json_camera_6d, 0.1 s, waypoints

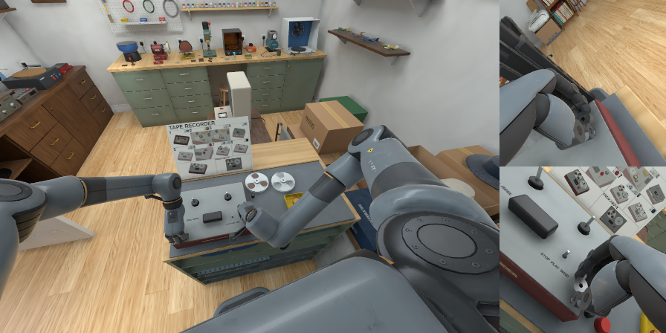R -19 225 690, -1 67 74, -33 -70 63, 17, tips 17 29 123, 25 64 125, 6 61 124, -13 42 56. L -279 266 657, 0 66 75, -18 -74 65, 17, tips 18 -30 124, 25 -63 125, 6 -63 125, -13 -57 121. Base. Head -19 49. Camera 753, 0 -66 -75
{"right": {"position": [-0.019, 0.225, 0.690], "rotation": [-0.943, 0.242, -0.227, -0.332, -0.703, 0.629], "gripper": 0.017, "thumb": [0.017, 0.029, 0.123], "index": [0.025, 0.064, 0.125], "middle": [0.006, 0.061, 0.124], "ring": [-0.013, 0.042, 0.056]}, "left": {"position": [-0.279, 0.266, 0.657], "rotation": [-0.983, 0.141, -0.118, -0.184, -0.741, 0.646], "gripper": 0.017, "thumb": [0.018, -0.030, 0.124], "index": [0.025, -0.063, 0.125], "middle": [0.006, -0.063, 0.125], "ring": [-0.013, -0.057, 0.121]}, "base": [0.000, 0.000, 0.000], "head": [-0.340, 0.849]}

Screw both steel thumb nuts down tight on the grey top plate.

{"right": {"position": [-0.020, 0.226, 0.689], "rotation": [-0.987, -0.120, 0.104, 0.159, -0.742, 0.651], "gripper": 0.002, "thumb": [0.019, 0.039, 0.121], "index": [0.025, 0.060, 0.123], "middle": [0.006, 0.058, 0.123], "ring": [-0.013, 0.042, 0.057]}, "left": {"position": [-0.277, 0.265, 0.658], "rotation": [-0.949, -0.235, 0.210, 0.315, -0.710, 0.629], "gripper": 0.002, "thumb": [0.017, -0.040, 0.121], "index": [0.024, -0.056, 0.123], "middle": [0.006, -0.059, 0.124], "ring": [-0.013, -0.057, 0.121]}, "base": [0.000, 0.000, 0.000], "head": [-0.333, 0.852]}
